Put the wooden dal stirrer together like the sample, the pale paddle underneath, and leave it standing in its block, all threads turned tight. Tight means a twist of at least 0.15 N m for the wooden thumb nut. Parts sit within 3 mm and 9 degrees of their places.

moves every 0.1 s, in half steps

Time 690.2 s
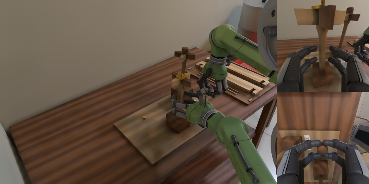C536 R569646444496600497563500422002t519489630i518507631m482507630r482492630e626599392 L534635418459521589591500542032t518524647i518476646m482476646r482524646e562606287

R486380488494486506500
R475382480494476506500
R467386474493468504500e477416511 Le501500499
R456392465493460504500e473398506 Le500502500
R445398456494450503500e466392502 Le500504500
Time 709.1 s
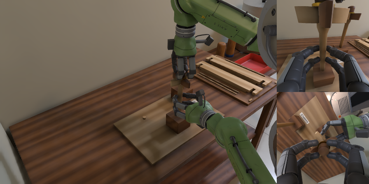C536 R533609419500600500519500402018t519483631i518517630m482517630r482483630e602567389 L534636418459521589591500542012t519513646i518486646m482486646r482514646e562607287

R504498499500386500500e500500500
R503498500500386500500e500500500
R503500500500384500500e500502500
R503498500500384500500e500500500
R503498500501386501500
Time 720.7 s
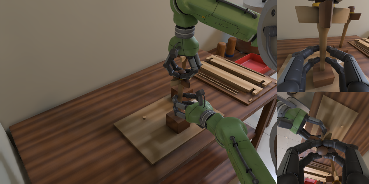C536 R533609419500600500418500557001t519491630i518507630m482508630r482491630e602562389 L534636418459521589591500542012t518513646i518486646m482486646r482513646e562607287

R503498500500610500500
R506498500500610500500e503498500
R506498500500610500500e503506500
R504498499500610500500e503504500
R503498500500610500500e503500500
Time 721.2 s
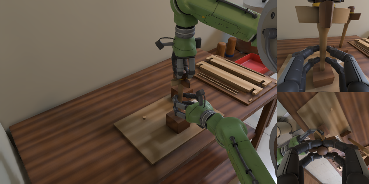C536 R533609419500600500502500600001t519490630i518507630m482508630r482491631e603562389 L534636418459521589591500542012t518513646i518486646m482486646r482513646e562607287

R503498500500610500500
R504498499500610500500e504496499 Le500498500
R503498497501602501500
R503498497501566501500e504500499
R504498499500528500500
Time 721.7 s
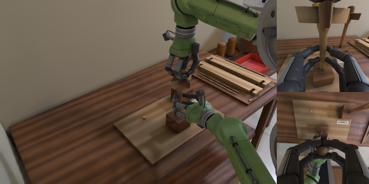C536 R533609419500600500575500566001t519490630i518507630m482508630r482491631e603560389 L534636418459521589591500542012t518513646i518486646m482486646r482513646e562607287

hold
R503498500
R501498499500496500500
R501498499500488500500t500499500i500502500m500501500r500499499
R504498499500472500500t500495500i500506501m500506500r500495500
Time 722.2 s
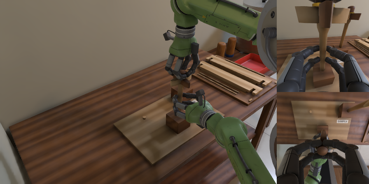C536 R533609419500600500576500564001t519490630i518508630m482508630r482491631e603560389 L534636418459521589591500542012t518513646i518486646m482486646r482513646e562607287

R503498500501438501500t500493501i500509501m500509500r500493500
R501498499499406501500t500494501r500493500e496524501 Le500498500
R501500499500388500500t499497500i500505500r500495500
R501500499500386500500r500498500
R501500499500386500500
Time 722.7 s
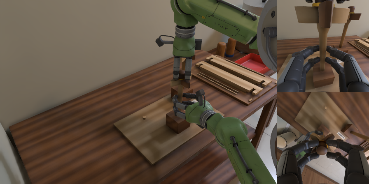C536 R533609419500600500508500600018t518483631i518517631m482517630r482483631e602565389 L534636418459521589591500542012t518513646i518486646m482486646r482513646e562607287

R501498499500386500500
R501498499500384500500e499506501
R501498499500384500500 Lt501490495r500491497
R501498499500386500500e500502500
R503498497500386500500e501500499
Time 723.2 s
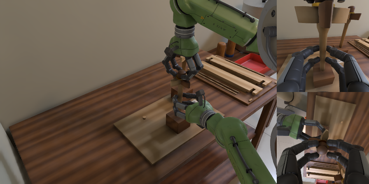C536 R533609419500600500418500558018t518483631i518517631m482517630r482483631e601567390 L534636418459521588591500542012t519513646i518486646m482486646r482514646e562607287

R503498497500386500500e501498499
R503500497499384501500e501500499
R503498497499384501500
R504498499501384501500e501502499
R503498500501386501500e501498499
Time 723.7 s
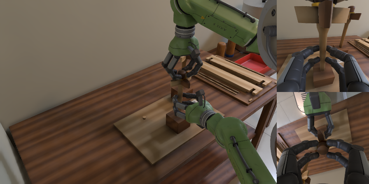C536 R533609419499600500409499460018t518483631i518517631m482517630r482483631e601568389 L534636418459521588591500542012t519513646i518486646m482486646r482514646e562606287

R503500497500386500500
R503500497500384500500e500502500
R504498499500384500500e501498499
R504498499501386501500e501496499
R504500499501386501500 Le499506499
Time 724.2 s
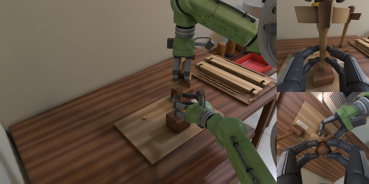C536 R533609419500600500488500401018t518483631i518517631m482517630r482483631e602568389 L534636418459521588591500542012t519513646i518486646m482486646r482514646e562606287

R504498499501386501500e501502499
R504498499500384500500e501496499
R503496500500384500500e501494499
R506502500500384500500e500502500
R504498502501384501500e500502500
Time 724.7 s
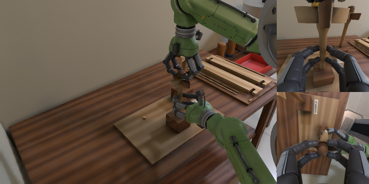C536 R533609419500600499579500439018t518483631i518517631m482517630r482483631e602568389 L534636418459521588591500542012t519513646i518486646m482486646r482514646e562606287

R503498500501386501500e501502499
R503498500501386501500
R503498500500392500500
R503498500500430500500
R501498499500472500500
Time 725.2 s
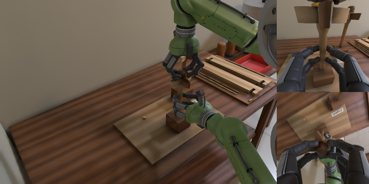C536 R533609419500600500597500524018t518483631i518517631m482517630r482483631e601570390 L534636418459521588591500542012t519513646i518486646m482486646r482514646e562606287

hold
hold
R503500497501504501500t500504500i500497500m500497500r500503500 Lt499488495i500517492m500516493r500487495
Rt500506500i500495500m500495500r500505500 Lt499480490i500528485m500526487r500476489
R503498497500506500500i500495500r500505500 Lt500475486i500535479m500533481r500469483
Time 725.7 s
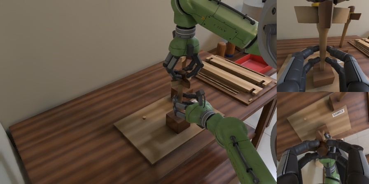C536 R533609419500600500597500525013t518486631i518515631m482515630r482485631e601570390 L534636418459521588591500542011t518513646i518486646m482486646r482513646e562606287

R503498497500506500500t500504500i500495500m500495500r500505500
R503498500500508500500i500495500m500495500r500505500 Lt500475486
R503498500500512500500t500503500i500495500m500495500r500500499 Lr500469483
R503498500500538500500t501504500i500495500m500499500r500498500
R503498497500568500500t501499499i500499499m500499499r500502499
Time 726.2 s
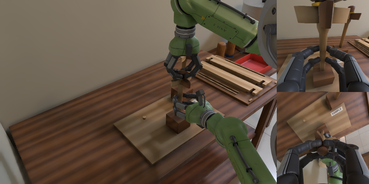C536 R533609419500600500599500516002t518490631i518508631m482510631r482488631e601569389 L534636418459522588591500542010t518513645i518487646m482487645r482513645e562606287

R503498497500592500500t500504496i500492495m500491494r500511495
R503500497500602500500t500509493i500485489m500482488r500519489
R501498499500608500500t500513491i500481485m500478484r500522484
R501496499500610500500t500513492i500481486m500479485r500520486
R501496499500610500500
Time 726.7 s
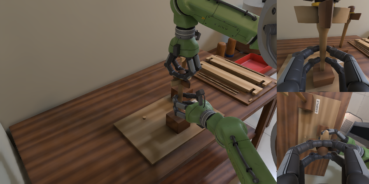C536 R533610418500600500570500429000t519494628i518504628m482505628r482494628e602564389 L534636418459522588591500542010t518512645i518487646m482487645r482513645e562606287

R501496499501610501500m500481487e504488499
R503496500501610501500t500512492m500480486r500519487e503498500
R503496500499610501500i500480486e500500500
R503496500499610501500e499498501
R501496499500610500500r500520487e499498501
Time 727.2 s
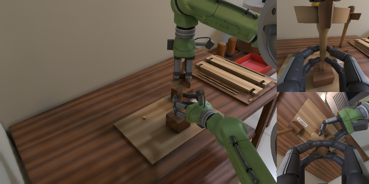C536 R533610418500600500479500402000t519494629i518504629m482505629r482494628e603562389 L534636418459522588591500542010t518513645i518487646m482487645r482513645e562606287

R501496499500610500500t500513491e497500500
R500496500500610500500r500520486e497500503
R501496501500610500500i500480485m500479485
R503496500499610501500e499494501
R503496500499610501500e499502501
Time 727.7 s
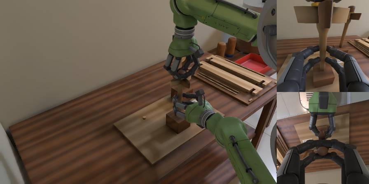C536 R533610418500600500407500463000t519494629i518504629m482505629r482495629e603561389 L534636418459522588591500542010t518512645i518487646m482487645r482513645e562606287

R503496500500610500500e499500501
R503496500500610500500e497498503
R503496500500610500500i500479485e499496501
R503498500499610501500e500498503
R503496500499610501500e500500503
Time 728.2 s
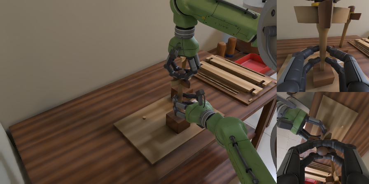C536 R533610419500600500418500557000t519494629i518504629m482505629r482494629e603562389 L534636418459522588591500542010t518512645i518487646m482487645r482513645e562607287

R504498502499610501500e500500503
R504496502500610500500e499498501
R504496499500610500500e499498501
R504498499500610500500e500500500
R504496499500610500500r500521485e499500501
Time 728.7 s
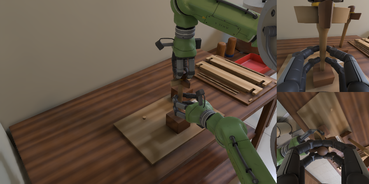C536 R533610419500600500502500600000t519494629i518504629m482505630r482494629e603562389 L534636418459522588591500542010t518512645i518487646m482487645r482513645e562607287

R504496499500610500500
R503496500499610501500e501494501
R503496500499602501500t499512491i500481486m500481486r500519487
R504498499500566500500t499510494i500485490m500485490r500515491
R503498497500528500500
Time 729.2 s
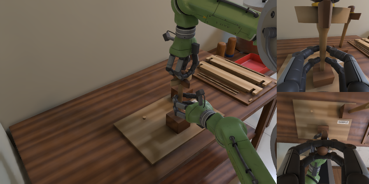C536 R533610419499600500577500564000t518494630i518504630m482505630r482495629e603560389 L534636418459522589591500542010t518513645i518487646m482487645r482513645e562607287

Rt500511493i500483488m500482488r500517489
R503498500t500513491i500481486m500480486r500519487
Rm500480485r500519486 Lt500478488i500531483m500529485r500472486
Rt500507494i500489491m500488490r500511491 Lt500481491i500526487m500524489r500477490
Rt500494499i500505498m500504498r500496498 Lt500484492i500522489m500520491r500481492
Rt500486502i500517501m500515500r500485501 Lt500486494i500520491m500517493r500484494
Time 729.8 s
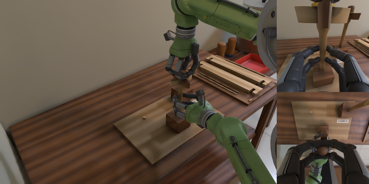C536 R533610419499600500578500562000t518492629i518504629m482506629r482494629e604560389 L534636418459522589591500542011t519513645i518486646m482486646r482513645e562607287

R501496499500500500500t500485503i500519502m500516501r500483502 Lt500487495i500518492m500516494r500486495
Rt500486503i500516502r500483502 Lt500488495i500517492m500514494r500488495
Rt500494501i500507501m500506501r500490501 Lt500489495i500516493m500513495r500488496
Rt500499499i500501500r500498500 Li501515493m501512495r501489496
Rt500502499r500502500 Lt500490496i501514494m501512496
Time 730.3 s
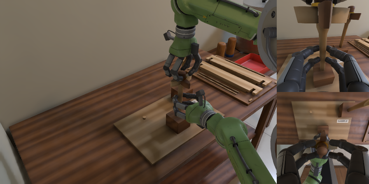C536 R533609419500600500578500562031t518476632i518523631m482522630r482475631e603560389 L534636418459522588591500542011t519513646i518486646m482486646r482513646e562607287

Rt500502499 Lm501511496r501490497
hold
Li501513495m501512496
hold
hold
R503498500500490500500t500504500i500495500m500495500r500505500 Li501514494
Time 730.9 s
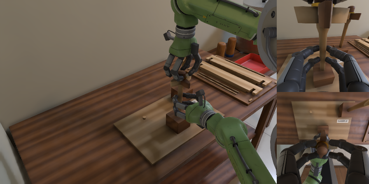C536 R533609419500600500578500562028t518478631i518522631m482522630r482478631e603560389 L534636418459522588591500542012t519513646i518486646m482486646r482514646e562607287

R503498500500474500500
R503498500500444500500t500504500e496518501 Le500498500
R503500500500418500500t500500499i500498499m500498499r500502499
R501500499500404500500t500502499i500495498m500495498r500505498
R501500499500402500500t500498500i500499500m500499500r500501500
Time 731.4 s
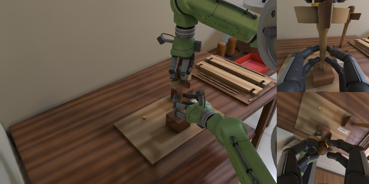C536 R533610419500600500535500594018t518482630i518517630m482516630r482483630e602563389 L534636418459522588591500542012t519513646i518486646m482486646r482514646e562607287

R501498499501402501500t500501499i500497499m500497499r500503499
R503498500501404501500t500501500i500502501m500502501r500498501e496524501 Le500498500
R501498499500402500500
R501498499500402500500
R501500499500402500500t500500501e500500500
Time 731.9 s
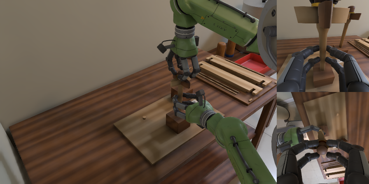C536 R533609419500600500451500587017t518483630i518517630m482516630r482483630e601568389 L534636418459522588591500542012t519513646i518486646m482486646r482514646e562606287

R503500500500402500500
R504498499500402500500e500498500
R503498497500410500500 Le499508499
R501498499500442500500e500498500
R501500499500476500500
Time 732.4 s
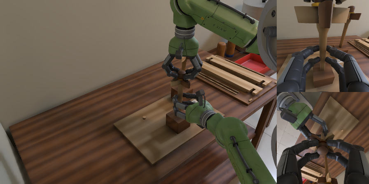C536 R533610418500600500404500528018t518483631i518517630m482517630r482483630e601568389 L534636418459522588591500542012t519513646i518486646m482486646r482514646e562607287

Li501514494m501511496r501490496
hold
Rt500503500i500498500m500498500r500503500 Lt499488494i501518492m501515494r501487494
R503498500500504500500t500505500i500495500m500495500r500505500 Lt499480490i501528485m501526487r501476488
R503498500500506500500t500505500 Lt500475486i501535479m501533481r501469483
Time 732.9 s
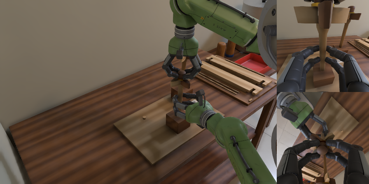C536 R533610419500600500404500527014t518486631i518515630m482515630r482485631e601568389 L534636418459522588591500542011t518513646i518486646m482486646r482513645e562606287

R503498500500506500500t500504500i500495500m500495500r500505500 Lm501533481r501469483
R503498500500506500500t500498499i500495500m500495500r500505500 Li501535479r501469483
R503498500500506500500i500495500m500495500r500505500 Li501535479m501532482r501469483
R504498499500512500500i500495500m500495500r500505500 Li501535479m501532482r501469483
R504498499500538500500i500501500m500495500r500500499
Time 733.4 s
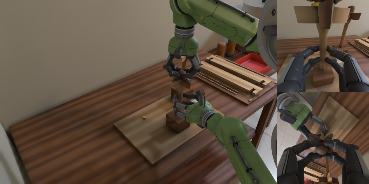C536 R533609419500600500407500536008t518485630i518509631m482507630r482492631e601567389 L534636418459522588591500542010t519512646i518487646m482487645r482513645e562606287

R503498500500568500500t500504499i500495497m500497498r500505497
R503498500501588501500t500511495i500487491m500488492r500513491
R503498500501596501500t500516491i500479485m500482485r500521485
R504498499499600501500t500514491i500481485m500481485r500520485
R504496499499604501500t500513493i500482488m500479485r500521485e503486500
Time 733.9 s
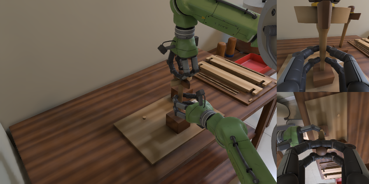C536 R533610419500600499462500593000t519491628i518502627m482505629r482496629e602562389 L534636418459522589591500542010t519512646i518487646m482487646r482512645e562606287

R503496500500604500500t500511493i500485489m500481487r500518487e503498500
R503496500500602500500t500513492i500483487m500479485r500520485e500502500
R504496499500604500500 L503498500503498500500i501535478m501534481r501471485
R504498499500604500500t500514492i500482486m500478484r500520484e503496500 L501498499i501536477m501535479r501473486
R504498499500604500500e501500499 Li501536477m501537478r501475488
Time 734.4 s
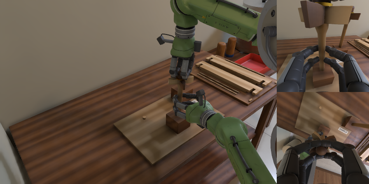C536 R533610419500600500550500586000t519491629i518501629m482506630r482497630e603561389 L534636418459521589591500542009t518510644i518485647m482484647r482510643e562607287

R504498499500598500500m500477483r500520483
R504498502500564500500r500520483 Lr501476489
R504498502500526500500
Lt500479489i501537476m501537478r501477491
R503498500
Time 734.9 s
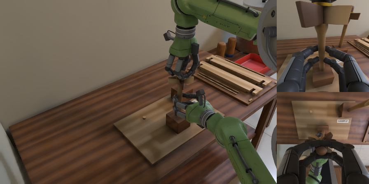C536 R533609419500600500578501563000t519490629i518500629m482506630r482497631e603560389 L534636418459522589591500541009t518510644i518485647m482484648r482509642e562607287

Lt500481490i501534478m501534480r501481493
Rt500509495i500491491m500485489r500512489 Lt500485493i501529483m501529485r501486497
Rt500497500i500508499m500502497r500495497 Lt500488494i501526485m501525487r501490499
Rt500489501i500520501m500514500r500482500 Lt500489496i501523487m501523489r501492500
Rt500488502i500523502m500514501r500479501 Lt500490496i501521488m501521490r501494500
Ri500524504r500477503 Lt500491496i501520489m501519491
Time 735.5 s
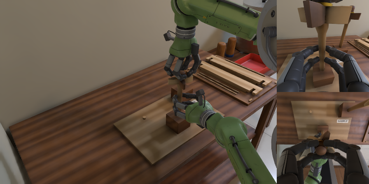C536 R533610419500600500578500562010t519484630i518510628m482514629r482491629e603560389 L534636418459522589591500542010t519511645i518485647m482484647r482511644e562606287

Rt499496501i500510502r500485501 Lt499491496i501518491m501516493
Ri500502500r500496500 Li501517492m501514494
Ri500498500m500501500r500503500 Li501516492m501514494
Rt500501500 Li501515493m501513495r500491498
Lt500491496i501515493m501513495
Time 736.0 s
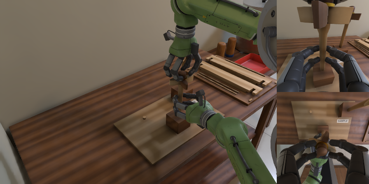C536 R533609419500600500578500562029t518477631i518523631m482522631r482476631e603560389 L534636418459522588591500542011t518513646i518486646m482486646r482513645e562607287

Ri500499500r500502500 Li501515493m501513495
Li501515493m501513495
Li501515493m501513495r500491497
Li501515493m501513495
Rt500497500i500503500m500503500r500497500 Lt500493497i501511495m501510496r500493498
R503490500t500494500i500506500m500506500r500494500 Lt500498499i500504499m500503499r500498500
R503478500e497496500 Lt500501500i500499500m500499500r500501500
R503464500e497488500 Lt500501500i500499500m500499500r500501500
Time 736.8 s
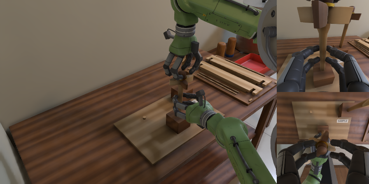C536 R533607419500600500578500562037t518473631i518527631m482526631r482474631e603559389 L534636418458521588590500543013t519514646i518485647m482485646r482515646e562607287

R503460500 L503498497t500502500i500498500m500498500r500502500
R498462513496494496500 L507498490t500502500i500498500m500498500r500502500
R495468532492486491500e465468533 L513498479t500506500i500495500m500494500r500506500e496496493
R488474563493472493500 L521500461t500511500i500490500m500489500r500511500
R486480587497458497500 L528500446t500510500i500490500
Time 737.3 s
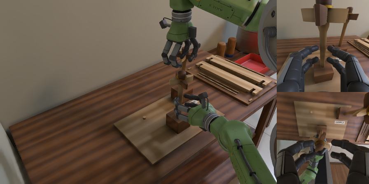C536 R532599426504600496571500570040t518472631i518528631m482528631r482472631e597552395 L536636413458521588590500543026t519521647i518479647m482479646r482521646e559605283

R492476590501454504500 L534498434
R501470576505458509500 L536496433
R503476552507468510500 L528498446t500501500r500502500
R503488530505478509500 L519498465
R504498513 L510498485
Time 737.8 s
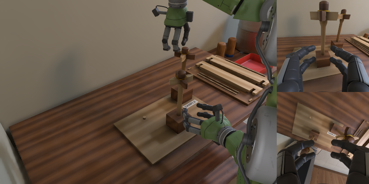C536 R530594443500600499545500589040t518472631i518528631m482528631r482472631e594551404 L542636399459521589591500542039t519528647i518472647m482472646r482528646e539598277

R504500504501496501500 L506500494
hold
hold
hold
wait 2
R503498500 L501500499
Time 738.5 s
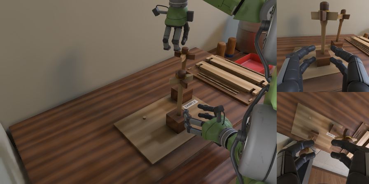C536 R530594443500600500544500590040t518472631i518528631m482528631r482472631e594551404 L543636399458521589590500543040t519528647i518472647m482472646r482528646e537598278

hold
hold
hold
hold
hold
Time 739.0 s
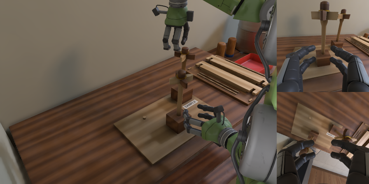C536 R530594444500600500544500590040t518472631i518528631m482528631r482472631e594551404 L543636399458521589590500543040t519528647i518472647m482472646r482528646e537598278

hold
hold
hold
hold
hold
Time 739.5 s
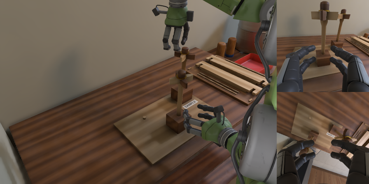C536 R530594444500600500544500590040t518472631i518528631m482528631r482472631e594551404 L543636399458521589590500543040t519528647i518472647m482472646r482528646e537598278

done
